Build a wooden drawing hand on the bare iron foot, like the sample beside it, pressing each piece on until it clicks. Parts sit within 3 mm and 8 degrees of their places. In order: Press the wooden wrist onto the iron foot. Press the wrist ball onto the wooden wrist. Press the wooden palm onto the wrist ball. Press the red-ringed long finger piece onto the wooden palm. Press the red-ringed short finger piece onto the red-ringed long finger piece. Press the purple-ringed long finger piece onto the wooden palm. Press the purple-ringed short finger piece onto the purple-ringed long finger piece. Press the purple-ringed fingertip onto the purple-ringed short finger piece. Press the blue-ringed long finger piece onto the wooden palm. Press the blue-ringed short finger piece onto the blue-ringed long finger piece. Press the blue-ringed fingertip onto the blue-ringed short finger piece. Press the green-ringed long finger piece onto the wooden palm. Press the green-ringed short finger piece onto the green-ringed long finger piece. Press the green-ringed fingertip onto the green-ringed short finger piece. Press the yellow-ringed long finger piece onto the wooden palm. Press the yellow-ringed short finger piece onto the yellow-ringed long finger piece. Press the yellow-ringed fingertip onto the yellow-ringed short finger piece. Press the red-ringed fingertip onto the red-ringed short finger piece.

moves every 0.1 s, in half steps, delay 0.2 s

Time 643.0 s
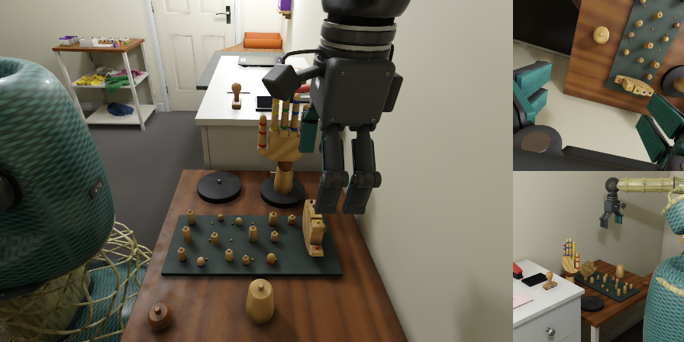C536 R522553317499600500500500600112e424496246

hold
B495500500
B482500500
B467500500
B458500500
B459500500
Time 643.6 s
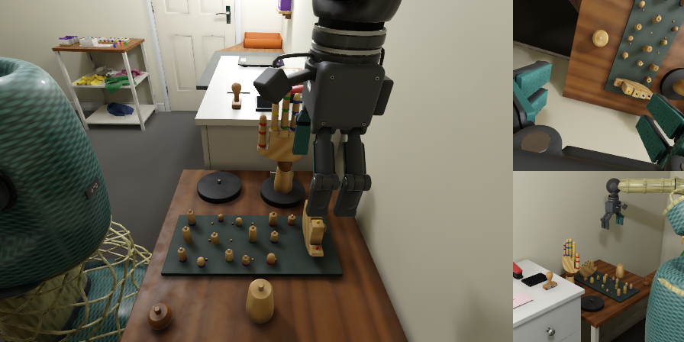C536 R515553316499600500500500600112e417496246

R502502501 B470500500
B485500500
hold
hold
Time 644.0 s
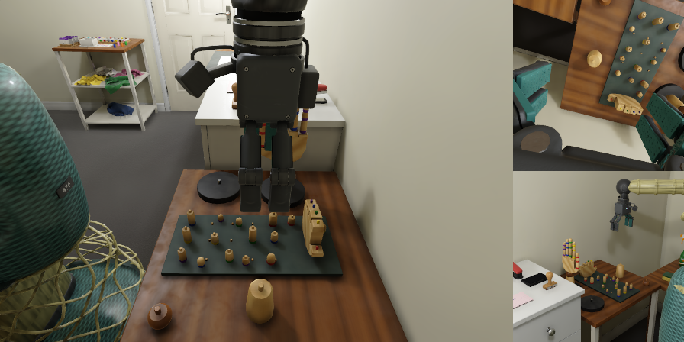C536 R501553317500600500500500600112e404496246

hold
hold
hold
hold
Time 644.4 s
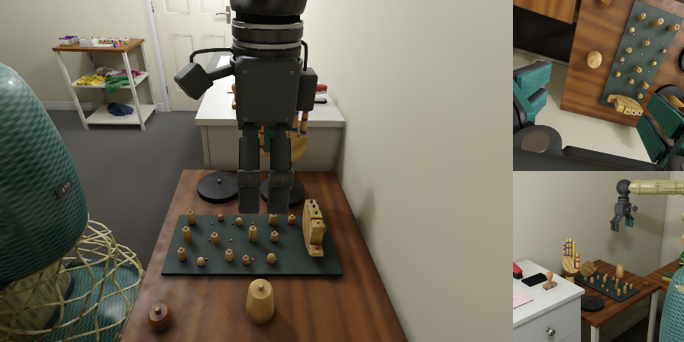C536 R502553317500600500500500600112e404496246

R500510500500506500460
R500524500500512500460
R501548498500524500460
R503570495500536500467e505506497
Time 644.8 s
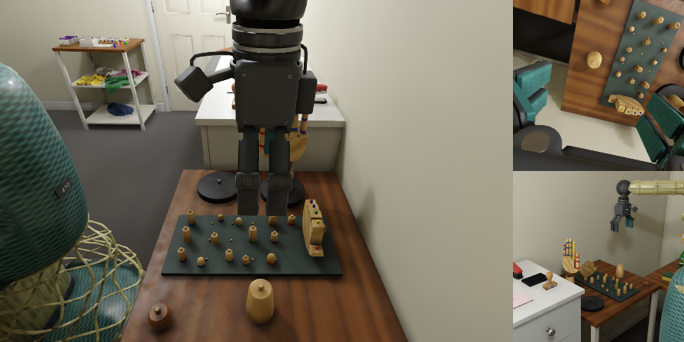C536 R502555316499600500504500600098e404496246

R502594493500548500500e509510495
R504610493499556498500e512508499
R504618493499560498500e516506504
R502616493500558500500e519506509
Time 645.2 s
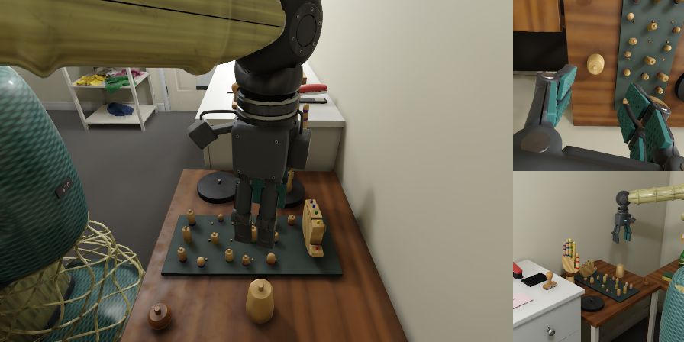C536 R502571315499600500532500595066e405497246

R503604495500548500500e522506511
R503584495499536498500e520508507
R499558498499520498500e516506504
R498536501502508499500
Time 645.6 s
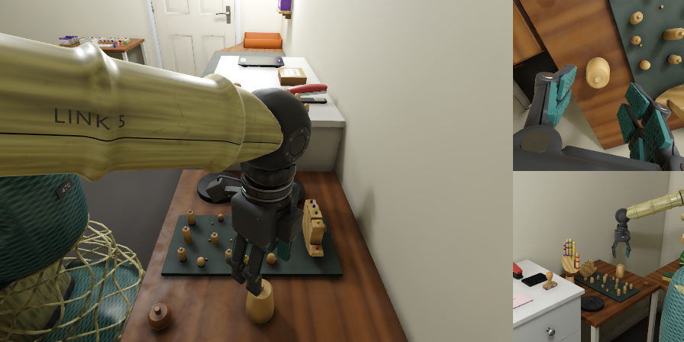C536 R503597314500600499568501574066e411499248

R501514502
R500504500500500500500
hold
hold
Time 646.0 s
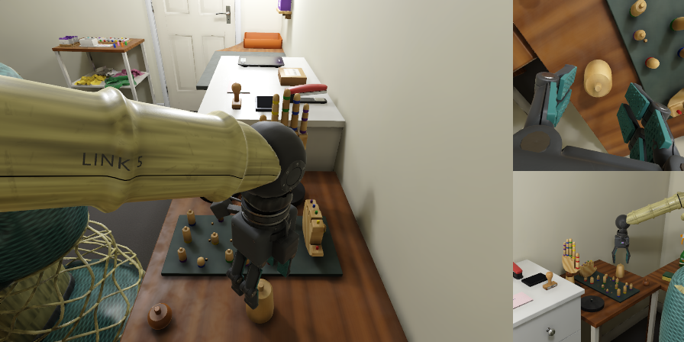C536 R503602313500600500570500571066e412499248

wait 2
R500510500
R500526500
R500544500
R500554500e518516499
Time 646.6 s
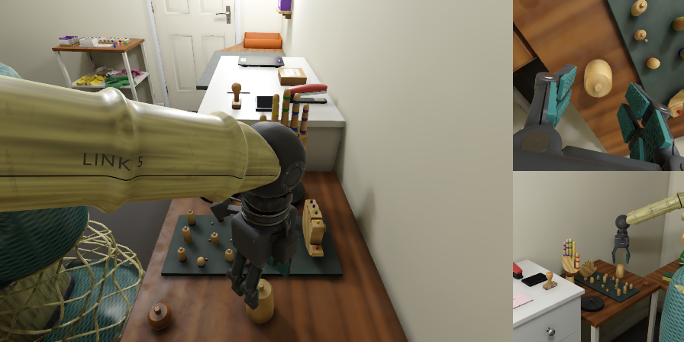C536 R503604313500600500570500571066e413500248

R499546502e516516498
R498530501e510510499
R498514501e506504498
hold
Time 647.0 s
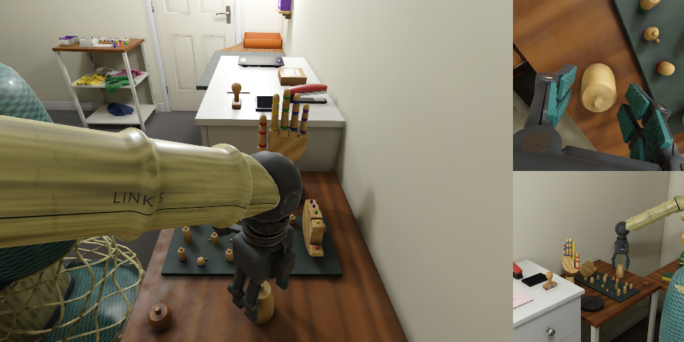C536 R503614313500600500570500571066e417503249

hold
R500500500500500500460
R501500502500500500460
R501498502500500500460
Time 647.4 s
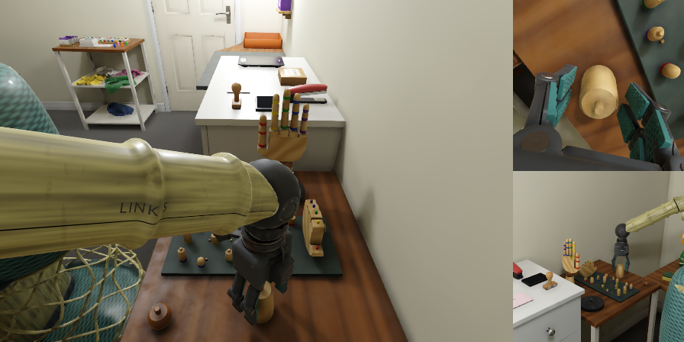C536 R503615313500600500570500571066e417503248

R500498500500500500460
R500500500500500500490
R500498500500500500490
R499498502500500500490
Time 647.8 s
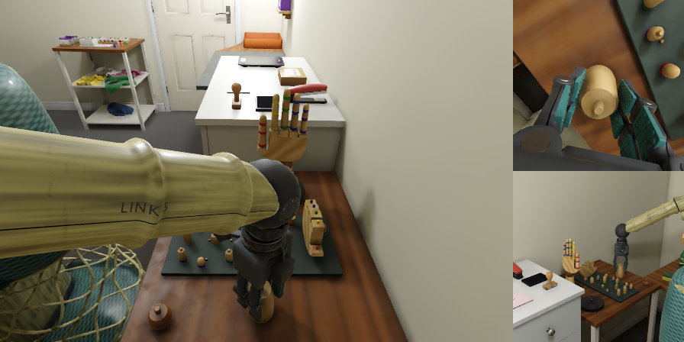C536 R503615313500600500570500571043e417503248

hold
hold
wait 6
R499486502
R498472507500502500500
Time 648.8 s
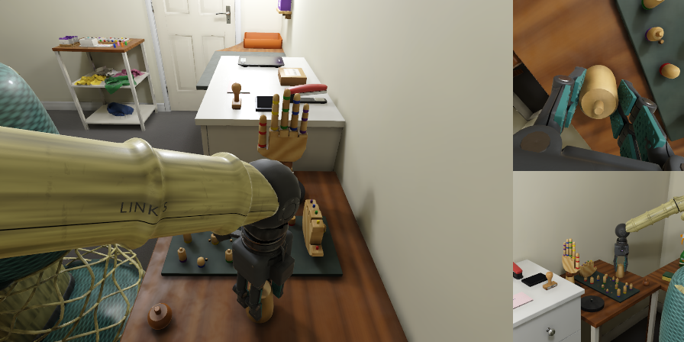C536 R503615313500600500570500571043e417503249

R492454523499506498500e486480510
R485444543500510500500e485470523
R474446573500518500500e492456546
R466456598500524500500e500450562
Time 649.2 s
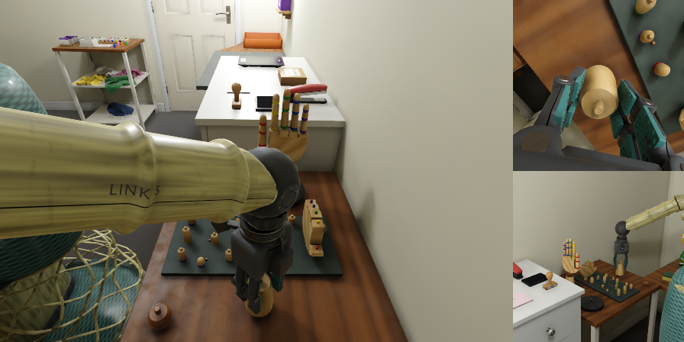C536 R502608316500600500572500569043e414499251

R464466611500526500500e505448573
R462472614501528502500e507452579
R462478612501530502500e505454581
R460482614502528499500e504456586
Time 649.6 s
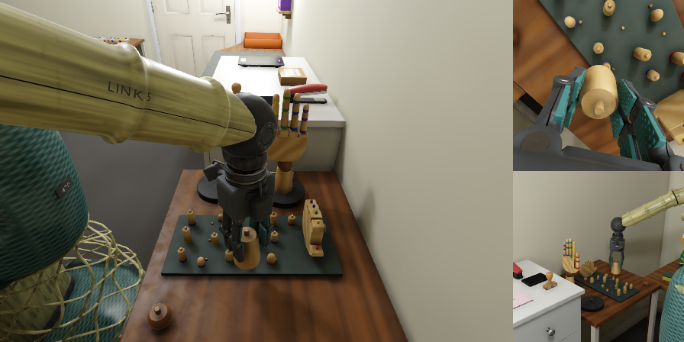C536 R494599337500600499583500555043e415487267

R461488616502528499500e504458590
R461492616502528499500e505464594
R462498614502528499500e505468594
R463500609502526501500e504472592
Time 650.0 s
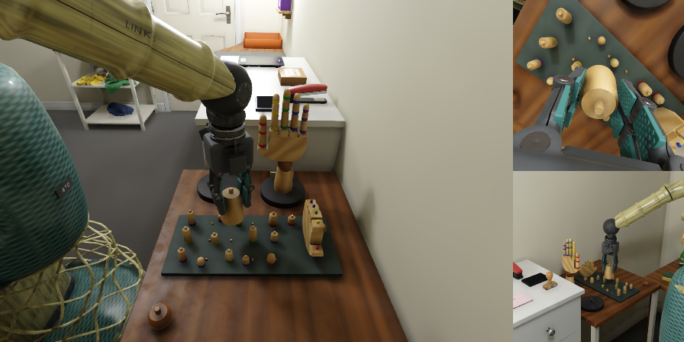C536 R486596361500600499593500536043e415478287

R471508593502520501500e508482583
R480516578502512499500e512494567
R487526566502506499500e518502557
R489530559e522506552
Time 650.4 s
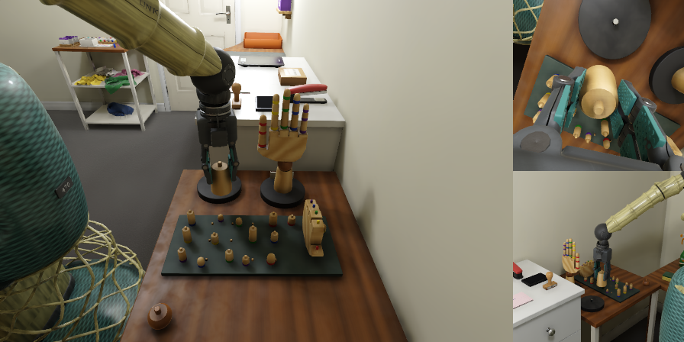C536 R478597383500600499598500520043e416474305

R492524546
R495516528
R497508513
hold
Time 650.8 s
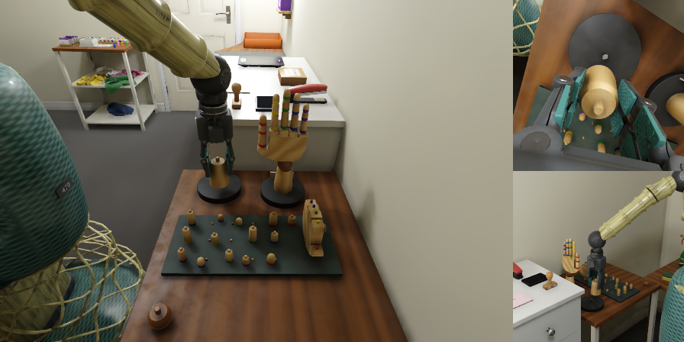C536 R476602393500600499598500518043e419474313

hold
hold
R501500502
R500500506
R499500511
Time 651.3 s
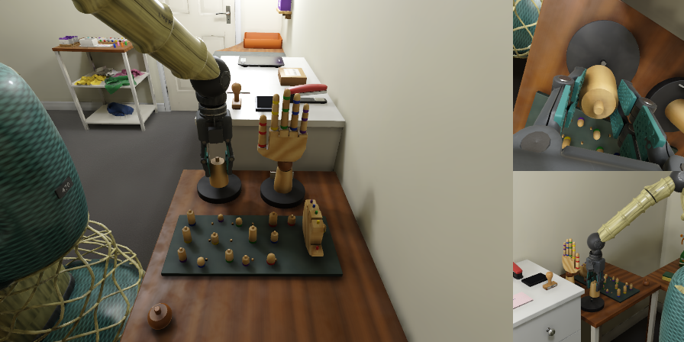C536 R476603395500600500598500518043e420475315

R497502513
R497502513
R497502511
R497500511
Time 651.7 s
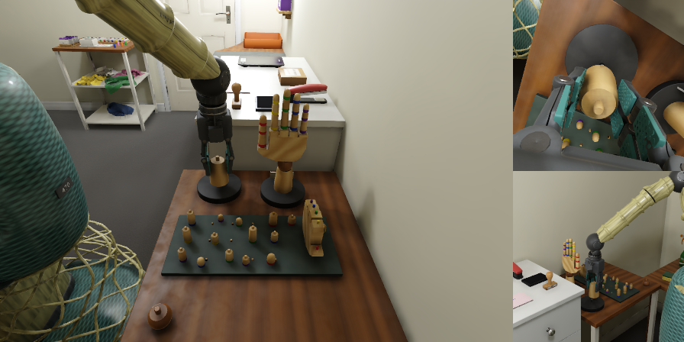C536 R475604397500600500598500518043e420475318

R497500511
R499502511
R499502511e505504505
R497502511e505504505
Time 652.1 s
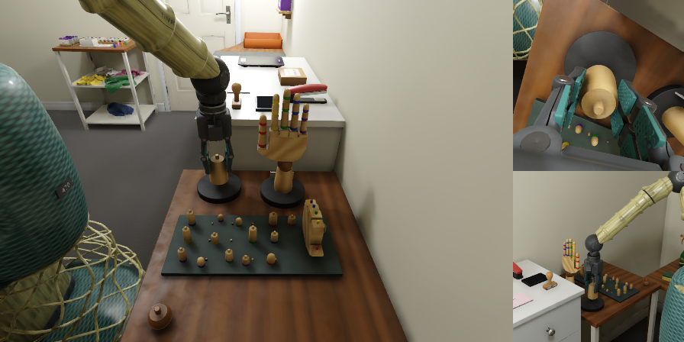C536 R475604399500600500598500518043e420475320

R498504509
R499506504
R501510502
R500512500
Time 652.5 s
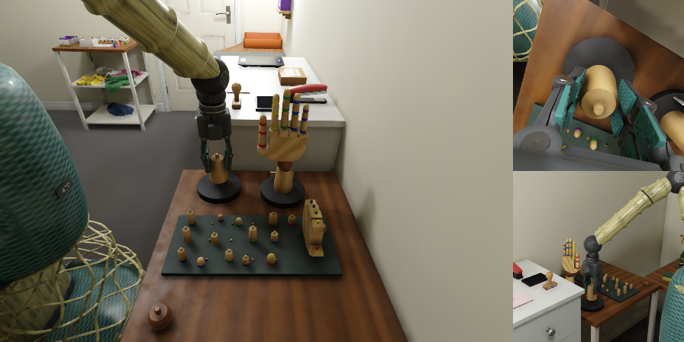C536 R475605401500600500598500518043e421475321

R500510500
R500510500
R500510500
R498512501
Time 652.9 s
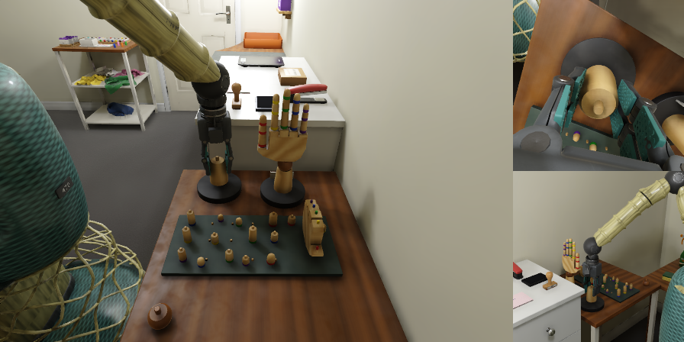C536 R475607401500600500598500518043e422476322

R498512501
R500512500
R500514500
R500518500
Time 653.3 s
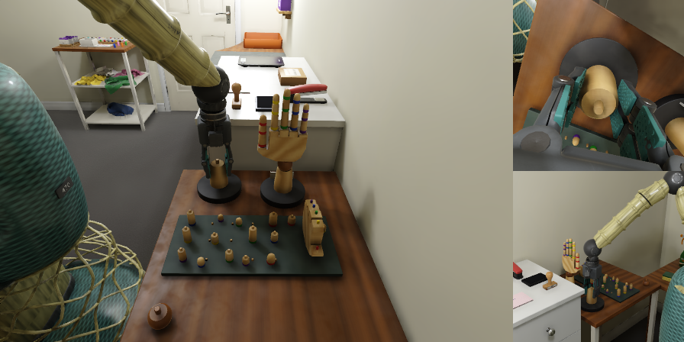C536 R475610401500600500598500518043e423476323

R500522500e512510505
R500500500
hold
hold
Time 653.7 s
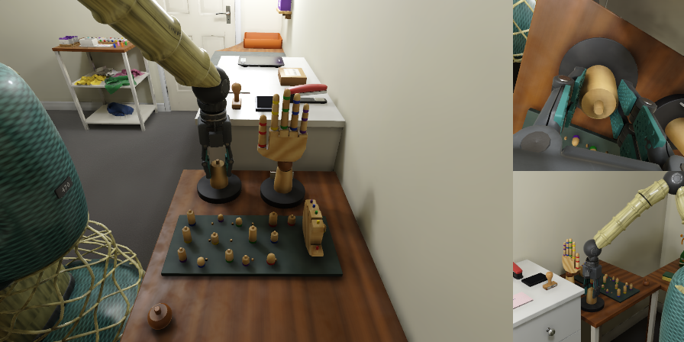C536 R475610401500600500598500518043e423477323

hold
hold
hold
R498500501500500500510
hold
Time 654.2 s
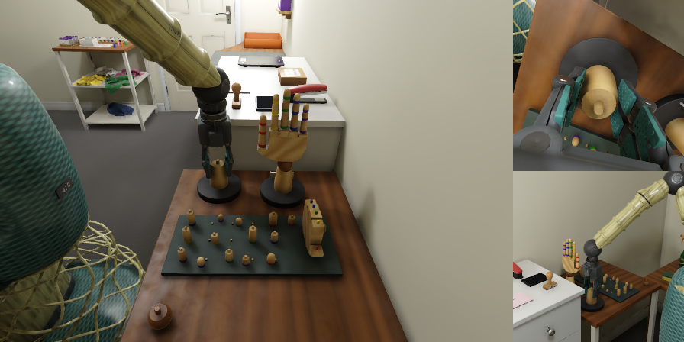C536 R475610401500600500598500518043e423476323

hold
hold
R500496500
R500486500
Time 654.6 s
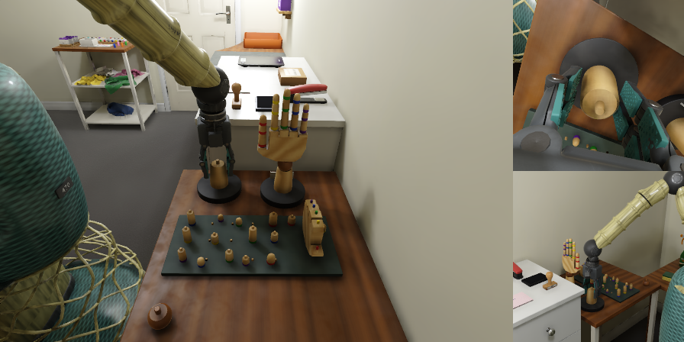C536 R474610401500600500598500518053e423476323

R500472500
R500454494
R501444479500502500508
R503458449500504500500e474486451
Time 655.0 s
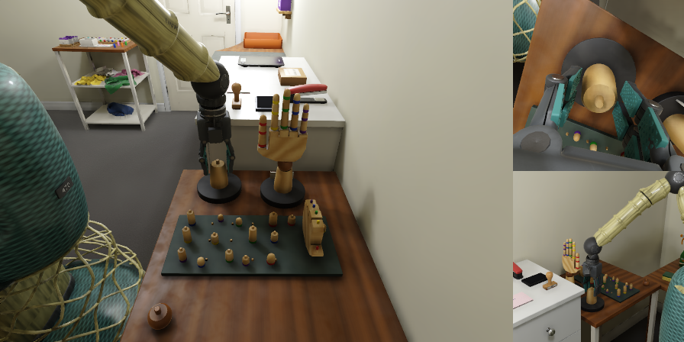C536 R475604401500600500598500518053e420475321

R506482422500504500500e481494437
R508502400500504500500e480498427
R507510388498506501500e479502421
R506512382498506501500e476504419
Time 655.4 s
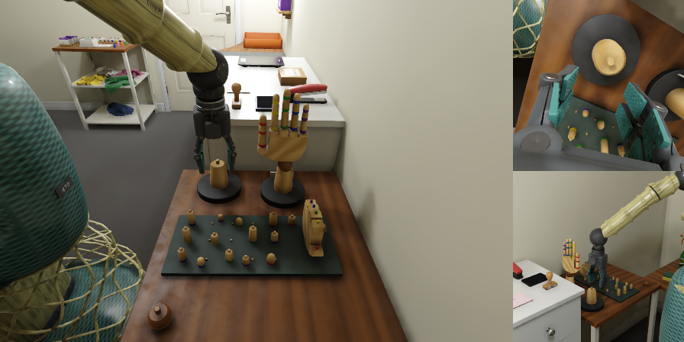C536 R476599386500600500599500515061e415472307

R505512381500506500500e472504420
R499512382500506500500e468504420
R489512383498506501500e462504421
R477512384498506501500e451504424
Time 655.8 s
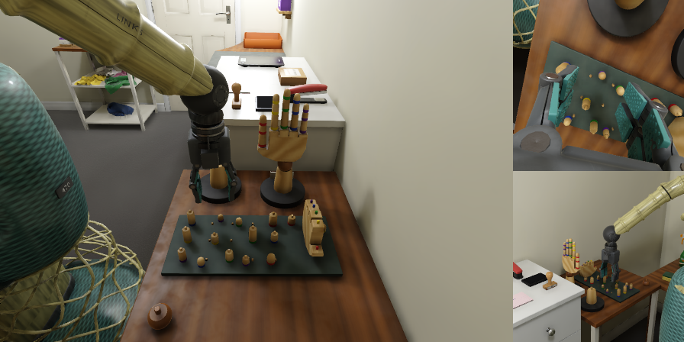C536 R477602360500600501599500511061e409474289

R467512387498508501500e443504426
R458512389498506501500e437504428
R450512391498506501500e431504427
R448512392498506501500e427506430
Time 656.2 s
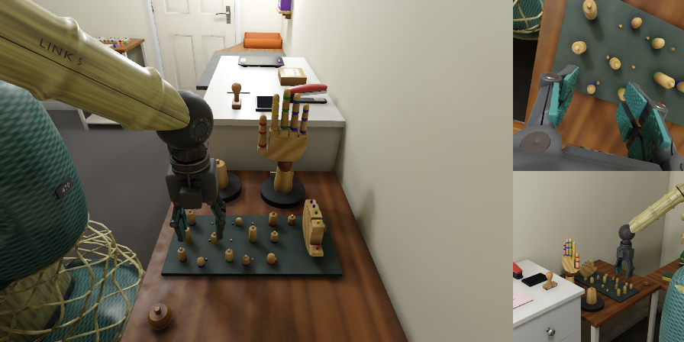C536 R471604336500600501600500506061e398475271

R450514398496506499500e429510436
R458520412496506501500
R467526430498504501500
R480526458498502501500
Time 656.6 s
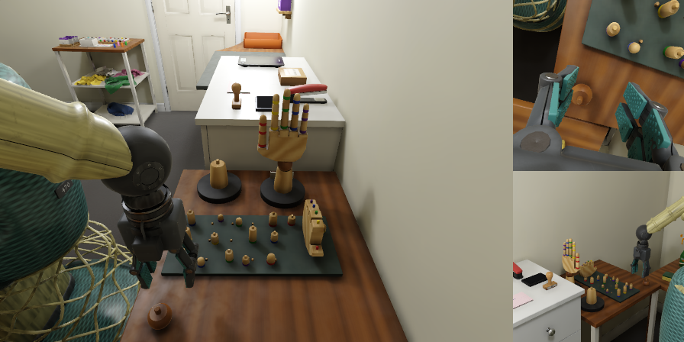C536 R461608314500600501600500502061e383478256

R491522482e501504496
R497512497e509500502
Re505498503
hold
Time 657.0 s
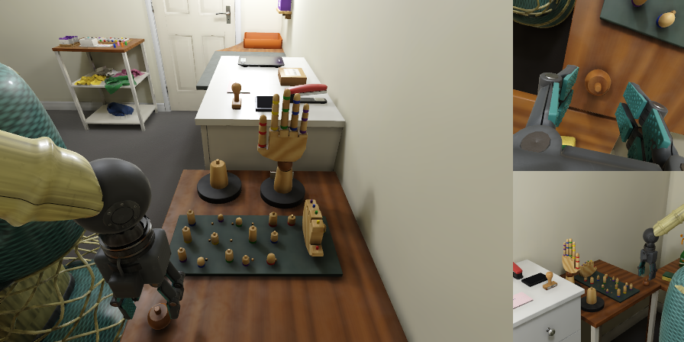C536 R458612308500600500600500501061e382479253

hold
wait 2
R500500500
R502500501
hold
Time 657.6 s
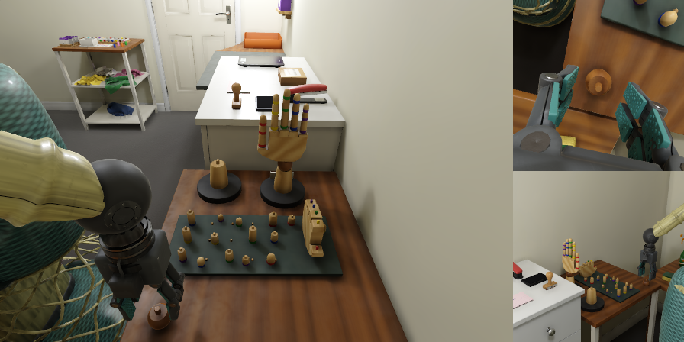C536 R458612308500600500600500501061e382479254

hold
hold
R498510499
R498522499
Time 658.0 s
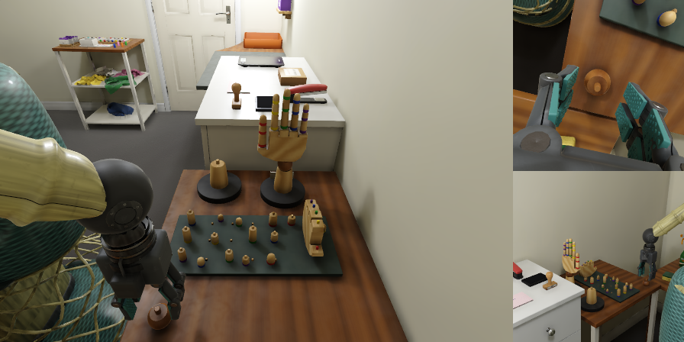C536 R458612308500600500600500501061e382479254

R498536501e526506505
R500544500e533508508
R500540500e529506509
R500526500e522504506
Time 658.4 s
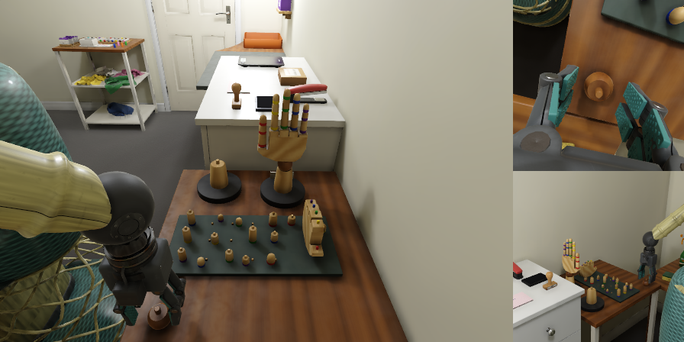C536 R458619308500600500600500501061e387480255

R500512500e511502503
Re502500501
R499500502
R499498502500500500460
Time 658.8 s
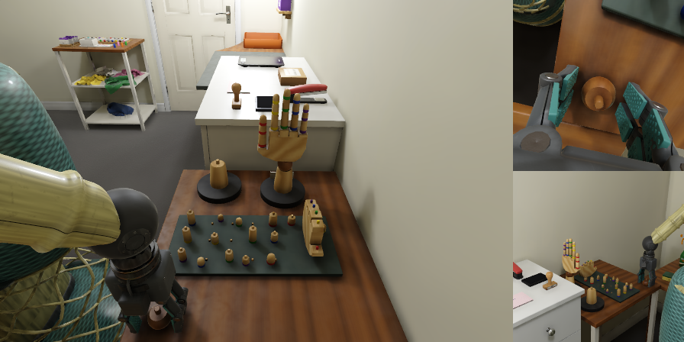C536 R458623308500600500600500501061e390480256

R500498500500500500460
R500500500500500500460
R500500500500500500460
R500500500500500500490
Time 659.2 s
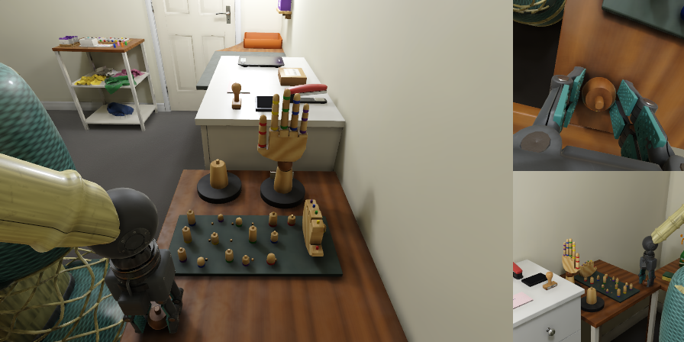C536 R458623308500600500600500501038e390480256

R500500500500500500490
R500500500500500500490
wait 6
R499488502
R500474506
R504452522e478490502
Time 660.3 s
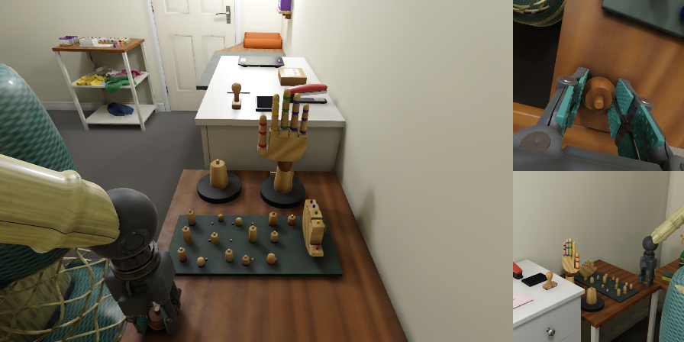C536 R458623308500600500600500501038e389480256

R509436541e480486510
R516434568e496478530
R521438592e515476550
R522444604e524476560
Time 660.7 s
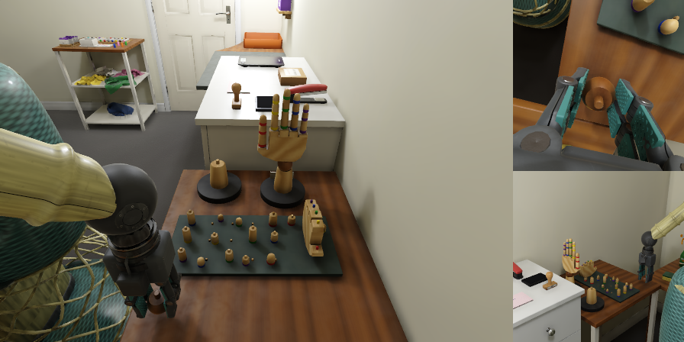C536 R459612314500600500600500501038e386476260

R522444606e527476561
R521450608e529480563
R524456612e535482567
R525466616e539486575
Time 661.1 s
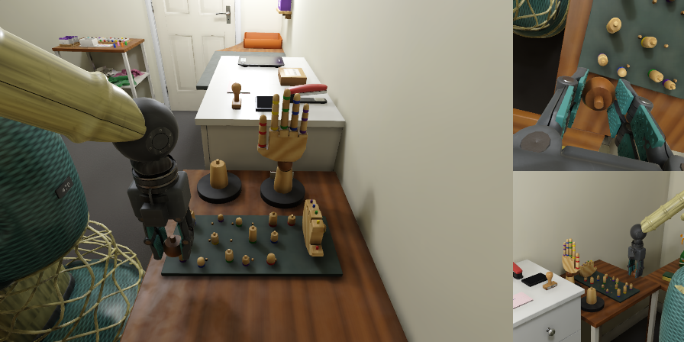C536 R464600336500600499600500501038e391471274

R525474617e544490579
R526486619e550494584
R526494619e552498587
R526498619e549502588
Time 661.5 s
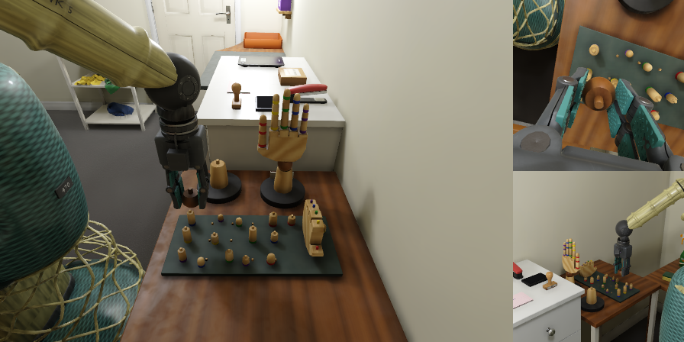C536 R468593361500600499600500501038e400468292

R525500616e546506585
R519504601e539508576
R514508581e531508562
R509510556e522508544
